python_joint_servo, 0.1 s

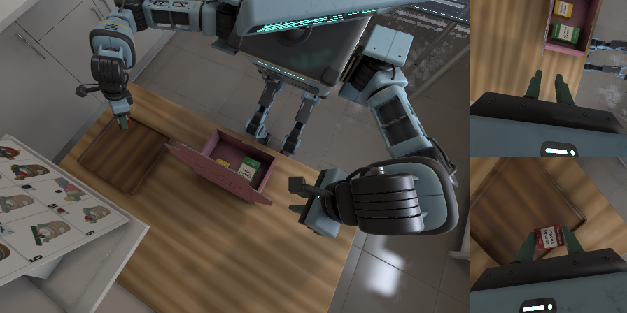R joints 140 68 -94 105 -101 90 66, 555 -424 69, 32 -18 -93, -50 -87 -1, 51. L joints 130 35 -52 78 -78 116 -38, 556 212 226, 1 -35 -94, -100 0 -1, 27. Torso joints 295. Base. Camera 682 158 717, -28 -23 -93, -50 87 -6
right.servo_j([2.442, 1.182, -1.633, 1.832, -1.762, 1.574, 1.153])
right.gripper.move(0.051)
left.servo_j([2.276, 0.609, -0.915, 1.357, -1.354, 2.017, -0.656])
left.gripper.move(0.027)
torso.move(0.295)
base.move(0.000, 0.000, 0.000)

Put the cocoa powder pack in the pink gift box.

right.servo_j([2.472, 1.138, -1.610, 1.901, -1.721, 1.616, 1.202])
right.gripper.move(0.047)
left.servo_j([2.277, 0.609, -0.914, 1.357, -1.354, 2.018, -0.656])
left.gripper.move(0.026)
